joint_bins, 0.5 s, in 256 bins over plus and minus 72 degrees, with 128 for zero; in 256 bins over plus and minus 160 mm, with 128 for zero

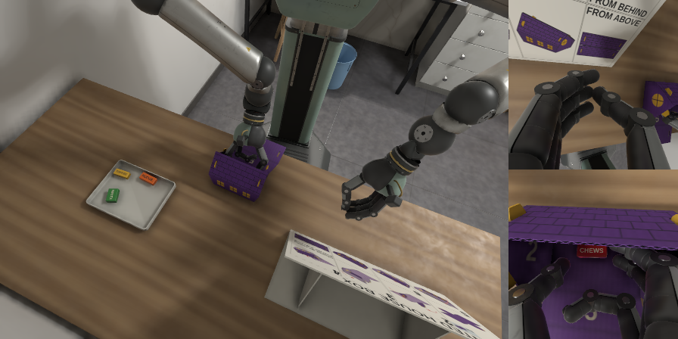R joints 94 19 -125 116 -59 -47 -86, 525 -91 839, 58 0 -81, -2 -100 -2, 51, tips 0 -38 145, 23 27 147, 0 31 147, -23 -21 98. L joints 103 53 -114 107 -45 -2 -132, 612 200 958, 38 -34 -86, -15 -94 30, 0, tips 0 8 145, 23 -2 146, 0 -7 148, -23 -5 146. Torso joints 742. Camera 942 29 1577, -50 -10 -86, -28 96 5

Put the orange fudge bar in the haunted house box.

148 121 137 144 107 159 163 103 128 128 128 128 128 128 128 128 128 128 128 128 128 128 128 128 128 128 128 1 128 128 128 128 128 128 128 128 128 128 128 128 128
